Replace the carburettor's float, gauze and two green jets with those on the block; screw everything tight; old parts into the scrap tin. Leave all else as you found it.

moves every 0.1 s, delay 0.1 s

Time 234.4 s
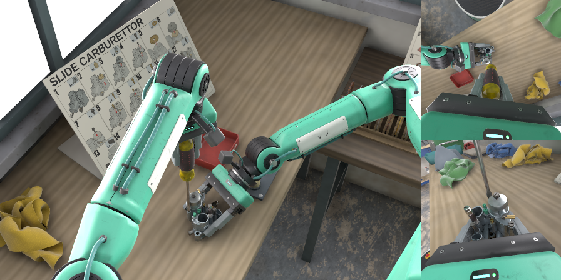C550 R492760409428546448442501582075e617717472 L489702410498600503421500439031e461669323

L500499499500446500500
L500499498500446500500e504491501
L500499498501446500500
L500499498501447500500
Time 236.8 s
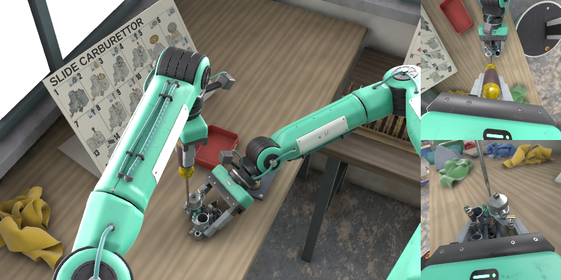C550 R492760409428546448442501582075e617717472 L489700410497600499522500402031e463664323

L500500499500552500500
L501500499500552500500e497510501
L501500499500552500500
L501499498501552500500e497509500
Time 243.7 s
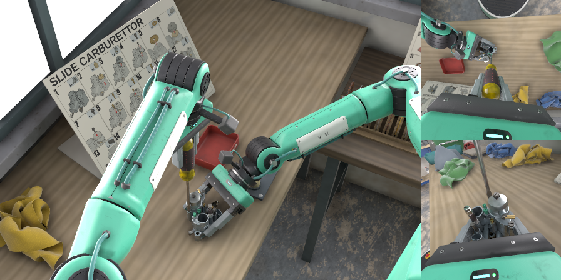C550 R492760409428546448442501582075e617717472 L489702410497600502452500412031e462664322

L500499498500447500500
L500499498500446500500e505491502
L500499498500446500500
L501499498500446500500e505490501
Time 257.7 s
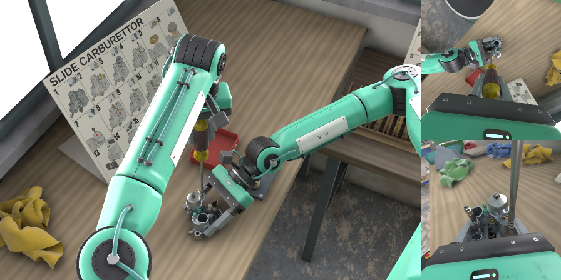C550 R492760409428546448442501582075e616717472 L496701423499600504402500480031e469669335

L500500498e501498500
L500500498500501500500
L500500498
L501500499
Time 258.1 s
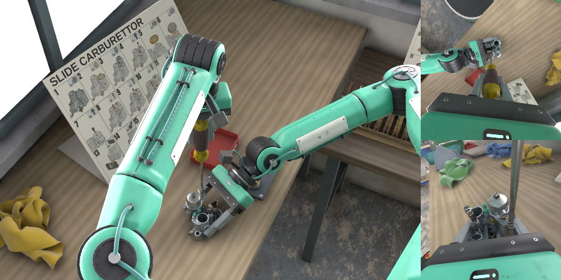C550 R492760409428546448442501582075e617717472 L496702423499600504402500481031e469669335

L501500499
L502500500
L503500500
L503500500
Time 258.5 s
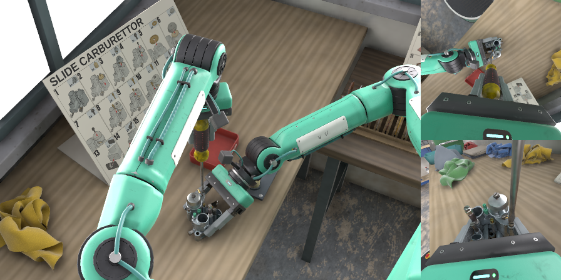C550 R492760409428546448442501582075e616717472 L497702423499600503402499481031e469669335

L501501499501500499500
L499501498
hold
L500500498
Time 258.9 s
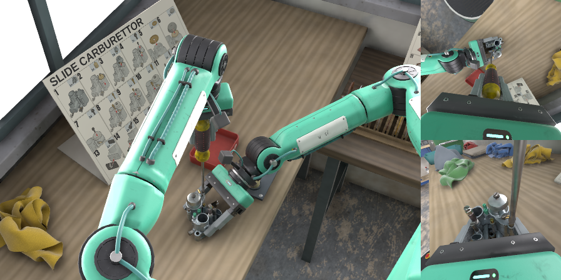C550 R492760409428546448442501582075e617717472 L497702423499600504402500481031e469669335

hold
hold
L500499498500479500500
L499499498501458500500e502494500
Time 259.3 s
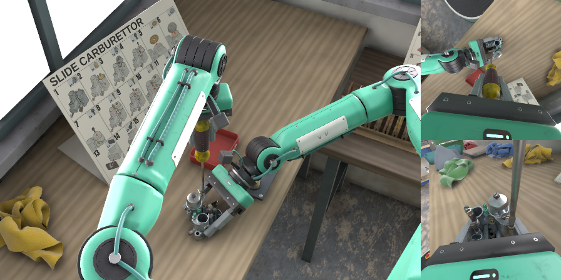C550 R492760409428546448442501582075e616717472 L497702423499600504405500469031e469669335

L500499498501449500500
L500499498501448500500
L500499498500449500500e505492502
L500499498500449500500
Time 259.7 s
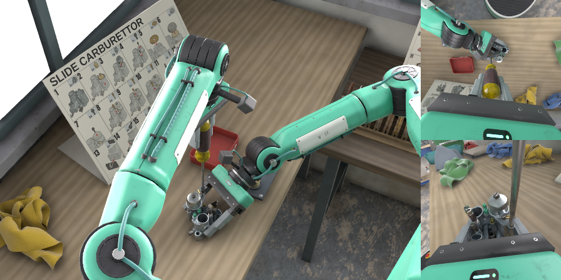C550 R492760409428546448442502582075e616717472 L497702423497600502453500412031e470665335

L500499498501450500500
L500499498501450500500e505492503
L500499498500449500500
L501499498500449501500
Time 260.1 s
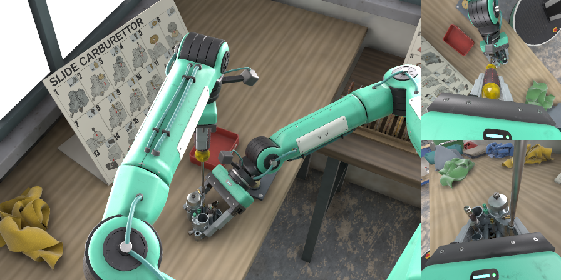C550 R492760409428546448442502582075e616717472 L497702423496600499526500404031e472662335

L500499498501450500500e504493501
L500499498501450500500
L500499498500449500500
L501499499500449501500e505493501
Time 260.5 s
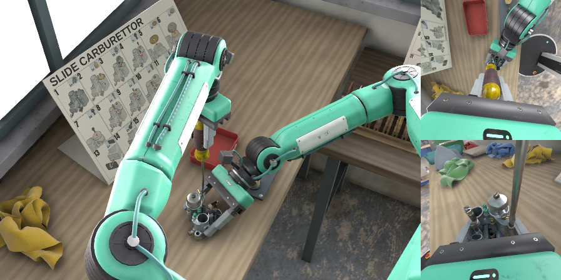C550 R492760409428546448442501582075e616717472 L497702423498600497586500448031e473659335

L501499498500449501500
L501498498501454501500e504492499
L500495498500475500500
L500493499500500500500
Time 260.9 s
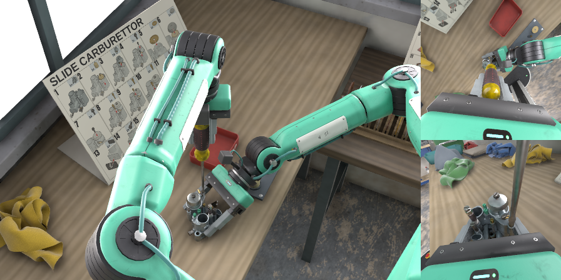C550 R492760409428546448442502582075e616717472 L497702423501600496600500506031e475656334

L500494499500525501500
L500497498500543501500e498507503
L500498498500551500500
L499499498500553500500e496509501
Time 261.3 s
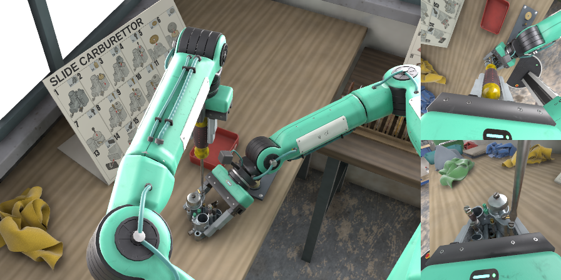C550 R492760409428546448442501582075e616717472 L497700423498600497588501453031e474658335

L499500499500552500500
L500498499500552500500e497508502
L500499499500552500500
L500499499500553500500e496509500
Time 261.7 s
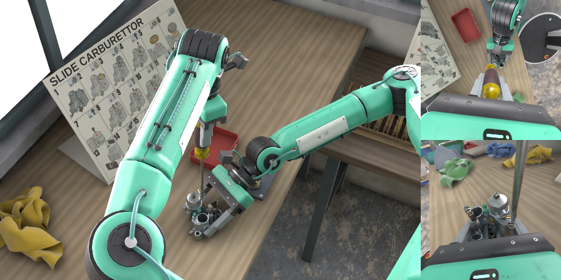C550 R492760409428546448442501582075e616717472 L497701423496600499530501404031e472661335

L500500499500553500500
L501499499500552500500e497509501
L500500499500552500500
L500499499500552500500e496509500
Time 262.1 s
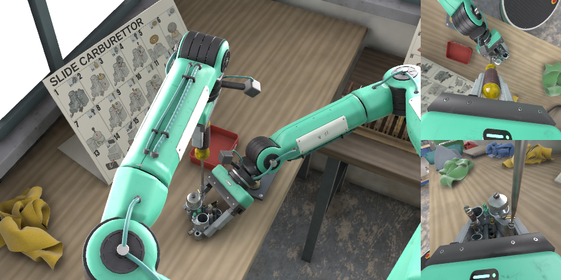C550 R492760409428546448442502582075e616717472 L496701423496600502453500412031e470665335

L500500499500552500500
L501500498500552500500e497509501
L501500498500553500500
L501499499500549500500
